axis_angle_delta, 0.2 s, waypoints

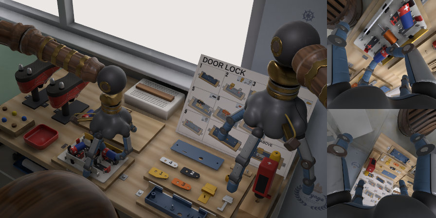R 594 -229 345, 0 0 -100, 0 100 0, 195, tips 0 -110 179, 109 0 179, 0 109 179, -109 0 179. L 543 252 63, -2 6 -100, -22 97 7, 43, tips 0 30 178, 116 0 177, 0 -32 178, -129 0 171. Base. Camera -8 -479 936, 58 54 -61, 70 -71 5

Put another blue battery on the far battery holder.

right position: -0.1 0.1 0.0; rotation: -0.61 0.79 0.05 0.1
left position: 0.0 0.2 -0.5; rotation: -0.97 -0.24 0.00 4.6; gripper: 2.8; thumb: 0.0 -1.3 -0.6; index: 0.1 0.0 -0.1; middle: 0.0 1.9 -0.9; ring: 0.0 0.0 0.0
base: 0.0 0.0 0.0
